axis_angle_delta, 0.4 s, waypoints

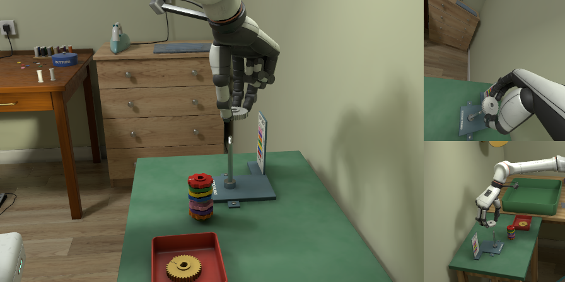R 644 106 192, 1 0 -100, 68 73 1, 49, tips 21 31 176, 34 102 178, 9 101 177, -14 61 79, -31 60 72. Base. Camera 393 -658 454, 24 89 -39, 97 -26 -1

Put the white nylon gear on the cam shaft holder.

position: -1.0 -0.3 -9.5; rotation: -0.03 0.16 0.99 0.9; gripper: 3.4; thumb: 0.1 1.0 -0.2; index: -0.2 -0.6 -0.1; middle: 0.0 -0.3 -0.1; ring: 0.0 0.0 0.0; little: 0.1 0.0 0.0
base: 0.0 0.0 0.0
